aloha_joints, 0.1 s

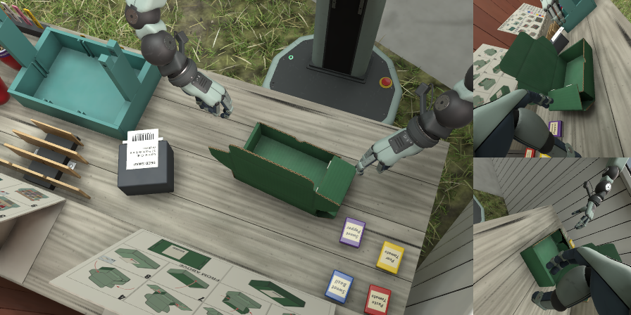R joints 134 9 -12 97 -47 -28 -81, 508 -173 148, 15 -1 -99, 1 100 0, 40, tips 13 13 105, 20 66 105, 5 66 105, -8 34 55. L joints 141 30 3 112 -12 -9 -70, 507 212 135, 8 0 -100, -64 77 -6, 81, tips 12 11 103, 20 -88 105, 6 -89 105, -8 -34 57. Torso joints 676. Base. Camera 920 149 1111, -30 -22 -93, -36 93 -10
[2.457, 0.532, 0.051, 1.946, -0.209, -0.156, -1.218, 1.00, 0.012, 0.011, 0.103, 0.020, -0.088, 0.105, 0.006, -0.089, 0.105, -0.008, -0.034, 0.057, 2.333, 0.161, -0.206, 1.685, -0.819, -0.497, -1.415, 0.50, 0.013, 0.013, 0.105, 0.020, 0.066, 0.105, 0.005, 0.066, 0.105, -0.008, 0.034, 0.055, 0.676, 0.000, 0.000, 0.000]

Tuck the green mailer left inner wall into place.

[2.428, 0.558, 0.056, 1.915, -0.248, -0.188, -1.255, 0.98, 0.012, 0.006, 0.104, 0.020, -0.083, 0.105, 0.006, -0.083, 0.105, -0.008, -0.033, 0.056, 2.319, 0.124, -0.175, 1.653, -0.796, -0.511, -1.367, 0.42, 0.013, 0.017, 0.105, 0.020, 0.062, 0.105, 0.005, 0.061, 0.105, -0.008, 0.033, 0.056, 0.676, 0.000, 0.000, 0.000]
